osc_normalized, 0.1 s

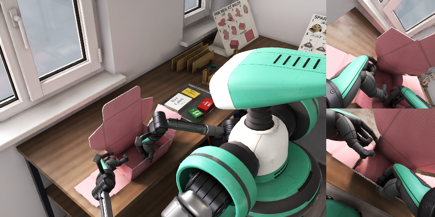R 459 20 54, -24 1 -97, 97 1 -24, 1, tips 15 33 122, 21 48 124, 3 50 126, -12 47 121, -27 49 109. L 535 100 94, 9 -98 -16, -93 -14 33, 38, tips 15 -11 113, 15 -83 114, 7 -44 74, -10 -40 66, -21 -39 60. Base. Camera -190 661 998, 53 -60 -60, -75 -66 -1

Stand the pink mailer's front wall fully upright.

[0.000, 0.000, 0.000, 0.002, 0.027, -0.002, 1.00, 0.000, 0.000, 0.000, 0.004, 0.011, 0.005, -0.003, 0.013, 0.007, 0.000, 0.000, 0.000, 0.000, 0.000, 0.000, 0.004, 0.009, -0.019, -0.001, -0.113, -0.054, -0.02, 0.000, 0.000, 0.000, 0.000, 0.000, 0.000, 0.000, 0.000, 0.000, 0.000, 0.000, 0.000, 0.000, 0.000, 0.000, 0.000, 0.000, 0.000]
